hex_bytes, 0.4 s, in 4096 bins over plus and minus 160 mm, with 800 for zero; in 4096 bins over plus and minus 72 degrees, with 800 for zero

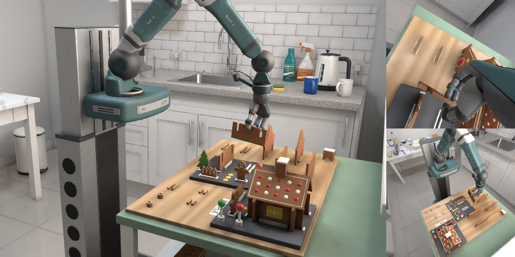R 203 371 1269, -41 81 -42, 59 59 55, 2, tips 8 19 116, 20 35 106, 6 37 103. Base. Camera 489, 1 28 96, 100 -2 0

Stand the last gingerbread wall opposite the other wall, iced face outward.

5FB75A9EA7F5A7AB66FE6800800800800800800800800800800800800
